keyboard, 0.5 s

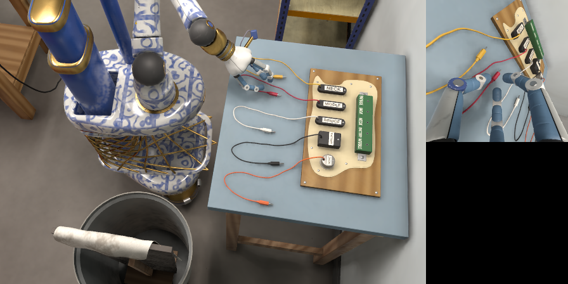R 124 1113 675, 73 64 -24, 4 -40 -92, 25, tips 0 -20 146, 18 10 147, -18 10 147. Base. Camera 1163, -3 92 39, 100 3 0

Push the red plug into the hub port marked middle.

> d9 f13 s11
